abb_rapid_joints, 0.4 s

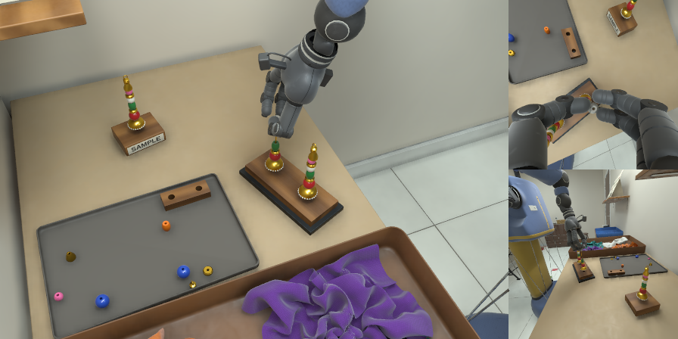R joints 118 53 -125 128 -75 -17 -103, 678 -366 178, 33 -19 -92, -12 -98 16, 5, tips 0 -16 159, 15 8 159, -15 16 161. Torso joints 705. Base. Camera 807 324 820, -9 -66 -75, -99 13 1
MoveAbsJ [117.7,52.6,-125.4,128.0,-74.5,-17.1,-103.2], vmax, fine, tool0;
g_MoveTo 4.9;
Set_thumb [0.0,-15.7,158.9];
Set_index [15.2,7.6,159.2];
Set_middle [-15.2,15.7,160.6];
Set_torso [704.9];
Set_base [0.0,0.0,0.0];

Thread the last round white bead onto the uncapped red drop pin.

MoveAbsJ [114.2,52.1,-127.1,127.0,-71.7,-20.9,-103.7], vmax, fine, tool0;
g_MoveTo 0.0;
Set_thumb [0.0,-13.3,157.7];
Set_index [15.2,7.7,159.9];
Set_middle [-15.2,12.4,159.3];
